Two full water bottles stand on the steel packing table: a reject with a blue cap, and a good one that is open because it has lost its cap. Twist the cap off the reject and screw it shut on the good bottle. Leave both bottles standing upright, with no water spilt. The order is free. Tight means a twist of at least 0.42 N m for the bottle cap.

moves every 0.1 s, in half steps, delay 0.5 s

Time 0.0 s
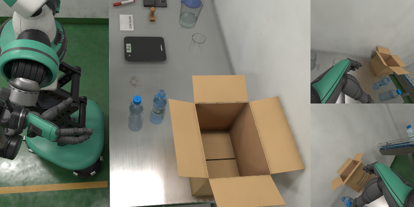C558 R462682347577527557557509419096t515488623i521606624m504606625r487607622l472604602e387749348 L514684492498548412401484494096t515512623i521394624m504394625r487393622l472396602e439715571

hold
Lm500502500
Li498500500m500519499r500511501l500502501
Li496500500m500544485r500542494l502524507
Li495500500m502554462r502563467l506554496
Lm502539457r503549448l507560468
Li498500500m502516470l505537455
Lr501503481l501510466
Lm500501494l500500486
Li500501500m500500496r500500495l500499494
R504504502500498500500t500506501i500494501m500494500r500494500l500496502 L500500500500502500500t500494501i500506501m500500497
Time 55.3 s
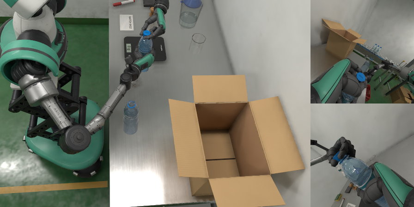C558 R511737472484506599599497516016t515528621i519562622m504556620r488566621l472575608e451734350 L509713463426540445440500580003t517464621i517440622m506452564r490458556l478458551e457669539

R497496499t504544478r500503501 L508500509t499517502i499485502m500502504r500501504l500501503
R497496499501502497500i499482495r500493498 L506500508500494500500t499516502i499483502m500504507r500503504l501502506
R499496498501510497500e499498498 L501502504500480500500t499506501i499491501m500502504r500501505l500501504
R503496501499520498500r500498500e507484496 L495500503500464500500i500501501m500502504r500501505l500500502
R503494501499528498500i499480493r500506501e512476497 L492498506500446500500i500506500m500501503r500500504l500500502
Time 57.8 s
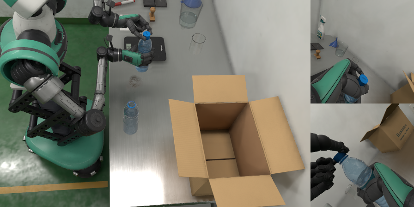C558 R519738469575505566566497425016t514529621i519563622m504556620r488567621l472576608e461747374 L512712463576541449445500417015t515474624i515433626m507456574r490460566l479461560e455674548

L497498499t508449463i511547462m500500498r500500497l501499498
Ri499481494r500498499l500494501 Lt506452465i511546464m500500499r500500497l500500498
Rt506544478i498482495r500494498 Lr500500497l500500498
hold
Rr500499500l500494500 Lr500499497l500499498
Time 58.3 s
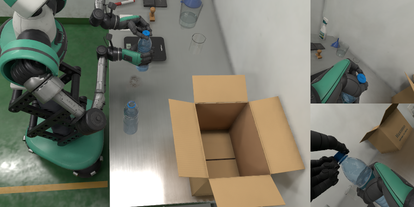C558 R519738469575505566566497425016t515528621i521562622m504556620r488565621l473577608e461748376 L513713463577541451446500416003t518466622i517442623m506454568r490460563l479461557e457674545

R501502497501494502500i499480493r500505502 L498496501500504500500
R499502498501484502500 L498496501500510500500
R498502501501470502500 L498496501498518501500i511546464m500502500r500499499l500499498
R497502502501458502500i498482494r500499499l500494501 L498496501499526503500
R494502502501448502500 L498496501501534502500
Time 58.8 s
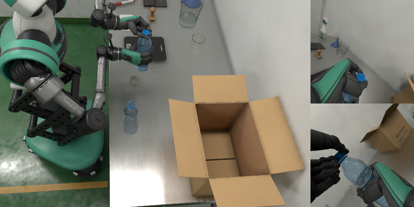C558 R519738469576506565565496425016t515528621i521562622m504556620r488562620l473578608e461748376 L513713462577541451446500416002t519464622i517443622m506451565r490460559l479460554e457674544

R494502502501442502500t507544478r500497499 L498496501500540500500t505453465r499499499
R493502500501440502500r500496499 L498494501500544500500
R490502499501440502500 L497494502500544500500
R491502497499442503500r500502501 L495494503500544500500e447516554
R491502497499446503500t505544478r500505502 L495496503498544501500
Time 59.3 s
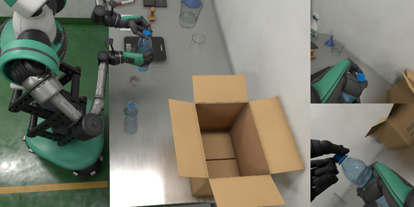C558 R517738471559506580580496441015t515528621i521561621m504556620r488566621l473577608e459744368 L513713462569541441435500424002t519464622i517443622m506451565r490459557l478458551e454675550

R494502494499454503500 L497496502498544501500
R494504494499464503500 L497496502501544502500
R497502495499476503500 L498496504501544502500
Rr500499499 L498494504500544500500
R501502494 L497494502500544500500
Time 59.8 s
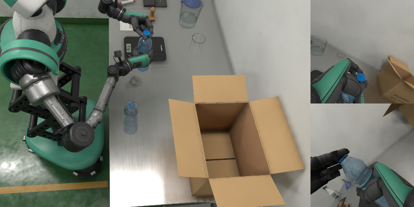C558 R513738473514505599599496486015t516528621i520561621m504556620r488564621l472576608e454733352 L513713461544541420412500452002t519464622i517442622m506451565r490458556l478458551e443680565

Rr500498499 L497494499500542500500
R503502493501500502500r500496499 L500492500499542498500
L501492502499542498500
Rt504544478r500499500 L501492504502542499500
Ri500481494r500505501 L501492504502542499500
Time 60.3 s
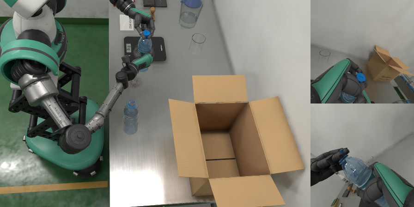C558 R511738473491506599600496509015t516528621i520561621m504556620r488566621l472576609e452732349 L511713461511541409401500487002t519464622i517442622m506451565r490458556l478458551e435682571

L498492504502544499500
Rr500502500 L498492504503544501500e533486456
R501504497r500493498l501495500 L498492504503538501500t503453465i510546464m500502500r500499500
L499492503503528501500
Rr500497499 L499492503502520499500
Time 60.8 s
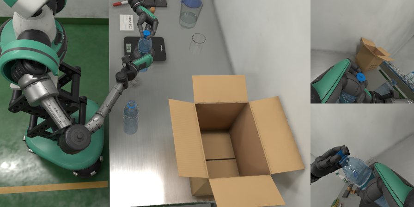C558 R511737472492505600600496508015t516529621i520562622m504556620r488563621l472576609e452732349 L510713461479540411403500523002t519464622i517442622m506452564r490458556l478458551e436665561

Rr500506502 L499490503502516499500
L499490503502516499500
L499492503502518499500
Rr500497499 L499492503502518499500
Rr500495498 L499492503502518499500
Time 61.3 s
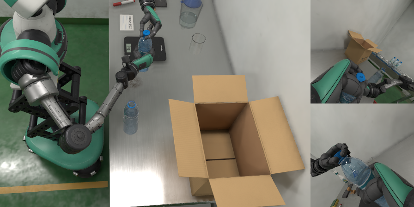C558 R511738472492506600600496508015t517529621i522562622m504556620r488561620l474576608e452732349 L509713462454540420413500550001t520464622i517443622m506453562r490457556l478458551e444662552

L499490503502518499500
Rr500501500 L499490503502518499500
L498490501502518499500
L499492503502518499500
Rr500498500 L501490502502518499500
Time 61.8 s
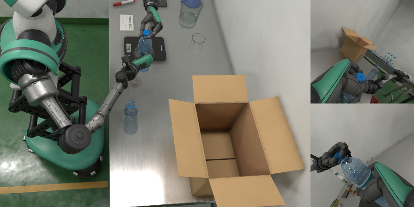C558 R511738472493506600600496507015t517529621i522562622m504556620r488565621l474576608e452731349 L509713462445540426420500559000t520464622i517443622m506453561r490457556l478458551e448663549

L501490502502518499500
L498490501502518499500
Rr500504501 L498490501501518497500
L498490501499518498500
L499492503500518500500
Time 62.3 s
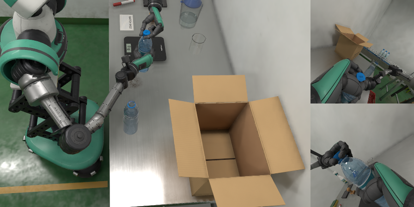C558 R511738472493506600600496507015t517529621i522562622m504556620r488564620l474576608e452731349 L509713463437540434427500569000t520463622i518443622m507453561r490457556l478458551e451665545

Rr500496499 L499492503502516499500
Rr500494498
R498496501500500500500r500496499 L497498499500496500500
Rr500504501 L497498499
R497496499
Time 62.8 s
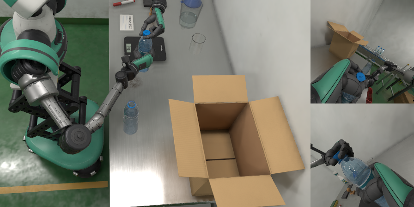C558 R511737472493506600600496507015t517529621i522562622m504556620r488566621l474576608e452731349 L508713463430540441436500577000t520463622i517443622m506454560r490457556l478458551e455668542

Lt501453465i509545466m500501502
Rr500496499
Rr500494498 Lt498472486i504526487m500501501
Rr500496499 L499498503503502498500t501500500i500501500m500500501
Rr500505501 L502496506t500501500i500499500
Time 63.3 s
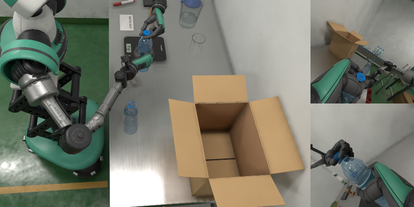C558 R511737472495506600600497505015t517529621i522562622m504556620r488564621l473576608e453731349 L508713463430539440435501576000t520463622i518443622m506454560r490457556l478458551e456668542

L504496507i500498500
L507496507503502501500t499500499i500499499
Rr500493498 L510496508t499502500i500498500
L511492509t497513501i499487502m500501505r500502503l500502504
L510490508t495517502i498481502m500501506r500503504l500501503
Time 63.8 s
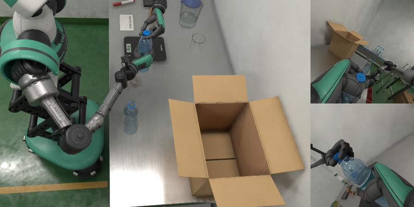C558 R511738472495506600600497506015t516529621i522562622m504556620r488561620l473576608e452731349 L509714463430540441435500576003t521466622i517442623m506454560r490457556l478458551e456668541

Rr499507502l501495500 L508482509t496512501i498484501m500502508r500502506l501502506
L506472506t498509501i499488501m500500506l501501504
R501498497499504498500 L508460509t499509500i499491500m500501505r500501503l500500503
R502498489499510498500r501495499 L513456516i500496500m500501504r500500502l500500502
R506498477499522498500r501492498 L516458523502494499500t500504500r500500502
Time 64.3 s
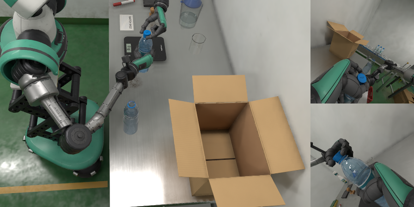C558 R511738472493506600600497507015t516529621i522562622m504556620r488560619l473576608e452731349 L511712464430541442436499577017t519474623i517431625m506455564r490458558l478460553e456668540

R511500462499536498500r501495499 L515464531504482495500t500506500i500495500r500500502
R516500448499548498500r499506502 L514470539507472493500i500496500r500500502l501500501
R518502440500558500500 L514472546511468491500i500498500
R518502437500564500500 L513474544511470491500
R520504436500566500500r500500499 L514474539509472492500
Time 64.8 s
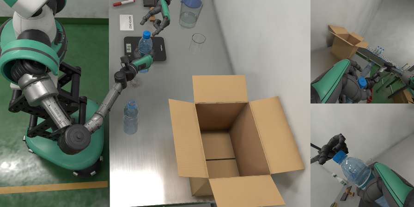C558 R512737471498506600600496502015t516529621i522562622m504556620r488564621l473576608e452731349 L514704467430541442436499577040t515490624i515414625m506457573r490460564l478461558e456667540

R521502433499566498500r501496499 L510480529506478494500
R521502431499566498500r501494498 L507484522505484497500
R520502429499568498500 L503492512503492498500
R518502430500568500500r500503501
R517500428502568499500
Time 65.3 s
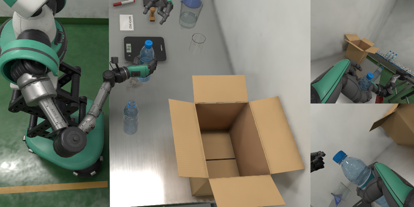C558 R518738456543505590590496457015t516529621i522562622m504556620r487567622l473576608e448732346 L518698477448550431420499560046t515495624i515411625m506457574r490460566l479461559e446660546

R517502428500566500500
R516500430500568500500r500499500e504556560
R514500431500568500500e492568570
R511502430500568500500e482572577
R510502428502568499500r499502500e484562580
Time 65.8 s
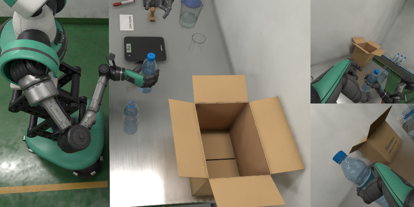C558 R525740437585505552552495415015t516529621i522562622m504556620r488564621l473576608e450741353 L520695481456553427414500551046t515495624i515411625m506457574r490460566l479461559e441658551

R511504430502568499500e487554585
R513504433500568500500e494544593
R518508437500562500500r500496499e499532592 L500498500500498500500
R523516441500552500500r501494498e501520581
R529524450500540500500r501496499e505510569
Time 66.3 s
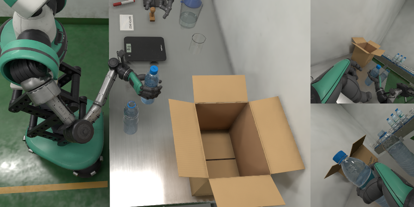C558 R529740416600504497498495400015t516529621i522562622m504556620r488565621l473576608e449754368 L520695481456553428414500551046t515495624i515411625m506457574r490460566l479461559e441658551

R528532462501530502500r500504501e509502554
R523532477501520502500
R514528488
R507520496r500496499
R502514499r500493498
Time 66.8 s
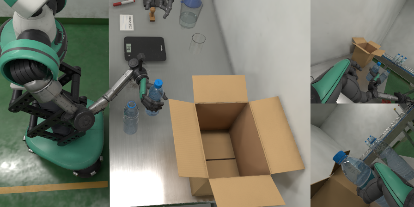C558 R533743398585503448448496414015t516529621i522562622m504556620r488562620l473576608e447764388 L520695481457553427414500551046t515495624i515411625m506457574r490460566l479461559e441658551

R500506500t502524492i499490498r500497499l501497500
Rt499500500i499500500r500504501l499500500
R500504500t500499500i500501500m500501500r500506501l500501500
Ri500501500m500502500r500506501l500502500
Rt500501499i501501500m500503500r500504500l500502500
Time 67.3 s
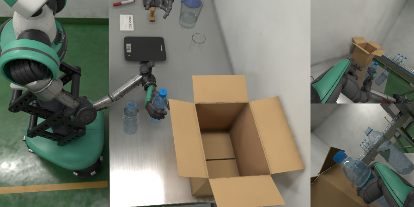C558 R537751393579503438439496421015t516529621i522562622m504556620r488564621l473576608e449764396 L520695480457553427414500551046t515495624i515411625m506457574r490460566l479461559e441658551

R502502499t499500499i500502500m500503500r500504500l500503500
Rt499498500i500503500m500504501r500504500l500504500
hold
Ri500502500l500502500
Rt500501500
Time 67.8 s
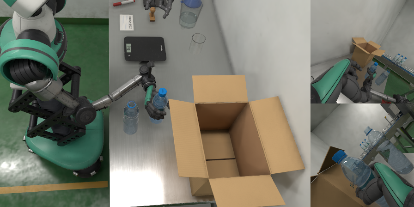C558 R537752393579504439439496421022t517525622i522565622m504557620r488568621l473578608e449765396 L520695481457553427414500551046t515495624i515411625m506457574r490460566l479461559e441658551

Ri500499500
Ri500499500
Rt499494502i500507502m500512503r500507500l501501501
R498498501t499487503i500516503m500519504r500512500l500511500
R495500503t499488502i499516502m500518503l500507501
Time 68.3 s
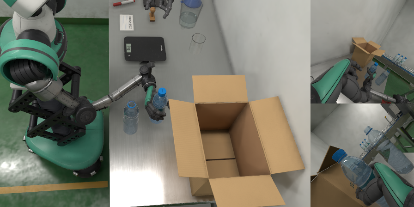C558 R537752393579504439439496421027t516523621i522569622m504562621r488573621l473583608e449765396 L520695480457553427414500551046t515495624i515411625m506457574r490460566l479461559e441658551

R493500504t500492501i499508501m500511501l500502500
R494500506l500499500
R494498506l499500500
R492500506l499499501
R493500504m500501501l500496501
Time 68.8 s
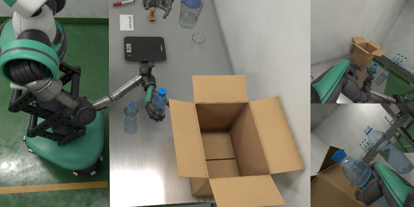C558 R537752393579504439439496421048t515515624i522580625m504576624r488582621l473591608e448765396 L520695480457553427414500551046t515495624i515411625m506457574r490460566l479461559e441658551

Rl500497500
R498498501l500499500
Rl499500500
Rl500499500
Rl500499500
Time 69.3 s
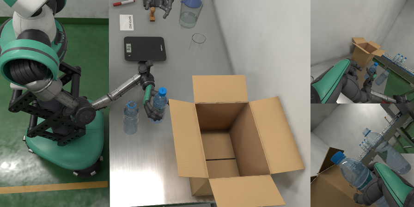C558 R535752394579504439439496421059t515510624i521584625m504584625r488584621l472590609e448765397 L520695481457553427414500551046t515495624i515411625m506457574r490460566l479461559e441658551

Rt500497500i500502500m500502500r500503500l500502500
R498500501t500492500i500508500m500508500r500508500l500505499
R496500505t500487500i500513500m500513500r500513500l501508497
R494500509i500510500l500508497
R494500509r500505500l500506498
R494500509
R491498508
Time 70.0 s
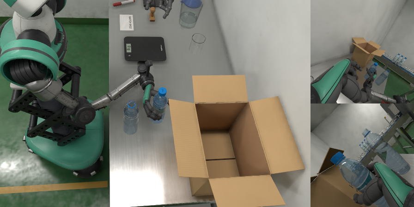C558 R535752394579504439439496421062t515508624i521586625m504586626r488586621l472589609e448765397 L520695480457553427414500551046t515495624i515411625m506457574r490460566l479461559e441658551

R489498509e487508513
R485498510e482512519
R476498518e476516525
R462498530e468518531
R448494542e456520542
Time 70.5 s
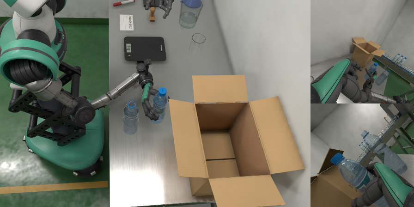C558 R534752396579504439439496421086t515496624i521597626m504598626r488598621l472598606e447766398 L520695480457553427414500551046t515495624i515411625m506457574r490460566l479461559e441658551

R438486551e450518548
R438474555e465510538
R446462555e480504535
R459454551e489500538
R469456544e492498542
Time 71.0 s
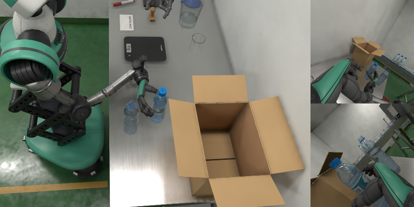C558 R528752401579504439439495421086t515496624i521597626m504598626r488598621l472598606e442769403 L520695480457553427414500551046t515495624i515411625m506457574r490460566l479461559e441658551

R481466529e496496529 L500500500
R488478518e498496518
R496490508501500497500
R498496504
hold
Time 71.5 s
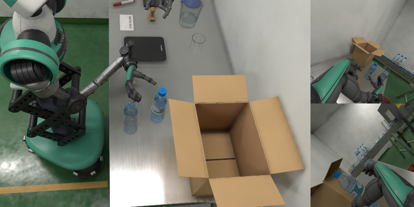C558 R514744415579505439439495421086t515496624i521597626m504598626r488598621l472598606e433771413 L520695480457553427414500551046t515495624i515411625m506457574r490460566l479461559e441658551

hold
hold
hold
hold
hold
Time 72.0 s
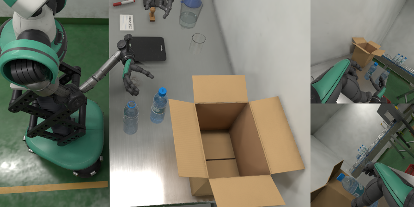C558 R512740418579504439439496421086t515496624i521597626m504598626r488598621l472598606e433771417 L520695480457553427414500551046t515495624i515411625m506457574r490460566l479461559e441658551

hold
hold
hold
hold
hold
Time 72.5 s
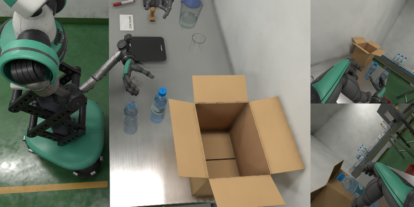C558 R512740418579504439439496421086t515496624i521597626m504598626r488598621l472598606e433771417 L520695480457553427414500551046t515495624i515411625m506457574r490460566l479461559e441658551

hold
hold
hold
hold
hold
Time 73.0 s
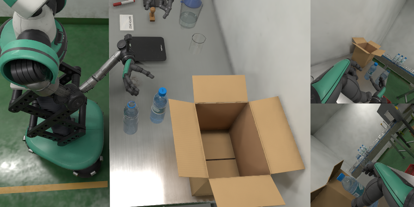C558 R512740418579504439439496421086t515496624i521597626m504598626r488598621l472598606e433771417 L520695480457553427414500551046t515495624i515411625m506457574r490460566l479461559e441658551

done
